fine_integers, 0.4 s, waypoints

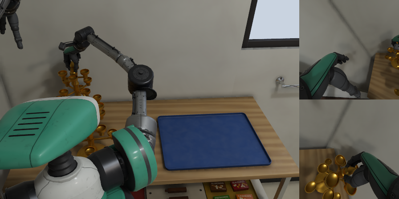R 697 -252 296, 0 0 -100, 97 26 0, 20, tips 15 31 124, 24 65 125, 6 65 125, -10 40 65, -21 39 58. L 478 -4 586, 11 3 -99, -95 -28 -12, 96, tips 15 12 123, 21 -106 124, 4 -106 125, -13 -107 122, -28 -104 102. Base. Camera -484 89 967, 68 -44 -58, -54 -84 1
69748,-25220,29576,-19106,-24913,-18,1967,1527,3068,12396,2350,6550,12533,566,6520,12496,-951,4001,6457,-2138,3904,5842,47797,-354,58648,-24413,18213,-1057,9600,1510,1199,12309,2108,-10568,12423,398,-10623,12529,-1253,-10688,12155,-2812,-10442,10219,0,0,0

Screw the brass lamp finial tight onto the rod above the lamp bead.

69687,-25142,29632,-21406,-22950,-39,326,1758,5995,11231,2159,4908,11992,538,5047,11917,-948,3995,6066,-2038,4004,5542,47832,-393,58660,-24384,18199,-1109,9600,1510,1199,12309,2108,-10568,12422,398,-10623,12529,-1253,-10688,12155,-2812,-10443,10219,-7,22,2
